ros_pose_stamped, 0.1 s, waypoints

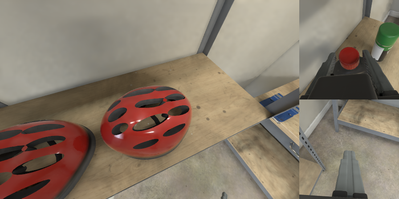R 173 -419 105, 48 -60 -64, -78 -62 0, 0. L 504 42 221, 70 -41 -59, -50 -87 0, 53. Base. Camera 270 2 912, 55 1 -83, 2 -100 0
right_pose: {position: {x: 0.1729, y: -0.4186, z: 0.1049}, orientation: {x: 0.816, y: -0.392, z: 0.382, w: 0.186}}
right_gripper: {position: 0.0000}
left_pose: {position: {x: 0.5035, y: 0.0420, z: 0.2212}, orientation: {x: 0.860, y: -0.230, z: 0.439, w: 0.120}}
left_gripper: {position: 0.0525}
base: {forward: 0.0000, left: 0.0000, turn_left: 0.000}

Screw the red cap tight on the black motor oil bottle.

right_pose: {position: {x: 0.1737, y: -0.4183, z: 0.1049}, orientation: {x: 0.816, y: -0.392, z: 0.382, w: 0.185}}
left_pose: {position: {x: 0.5041, y: 0.0415, z: 0.2229}, orientation: {x: 0.887, y: -0.044, z: 0.460, w: 0.026}}
base: {forward: 0.0002, left: 0.0000, turn_left: 0.000}
